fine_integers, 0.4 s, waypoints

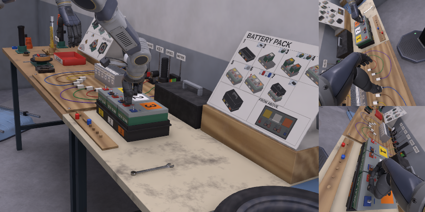R 480 -223 104, 0 -1 -100, 34 94 -1, 0, tips 17 35 106, 19 55 108, 6 45 63, -10 41 57, -22 41 51. L 420 269 251, -7 25 -97, -25 93 26, 85, tips 15 3 124, 21 -97 125, 4 -97 125, -12 -98 122, -27 -94 107. Base. Camera -91 -1344 534, 50 80 -32, 86 -51 6
48045,-22311,10412,-5336,-30929,88,0,1702,3484,10617,1864,5507,10813,633,4452,6293,-1026,4128,5704,-2159,4120,5124,41961,26943,25127,3989,-30559,-4036,8474,1513,300,12431,2111,-9650,12526,377,-9697,12533,-1246,-9755,12166,-2743,-9445,10719,0,0,0

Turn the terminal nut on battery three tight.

47849,-22462,10255,-12366,-28818,40,0,1796,4112,10361,1967,4929,10480,632,4454,6320,-1010,4217,5613,-2102,4070,5167,41976,26947,25135,3991,-30564,-4022,8524,1516,338,12362,2116,-9667,12523,375,-9703,12497,-1242,-9772,12164,-2816,-9742,10576,-7,-12,-1
